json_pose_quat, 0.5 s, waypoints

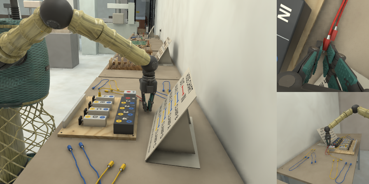R 814 -276 37, -1 0 -100, 99 15 0, 13. Base. Camera 747 -1374 501, 2 94 -33, 100 -1 3
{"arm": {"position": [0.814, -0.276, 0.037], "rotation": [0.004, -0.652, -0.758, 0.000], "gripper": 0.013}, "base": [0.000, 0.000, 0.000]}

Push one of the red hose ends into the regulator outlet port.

{"arm": {"position": [0.843, -0.220, 0.046], "rotation": [0.003, -0.580, -0.814, 0.002], "gripper": 0.008}}
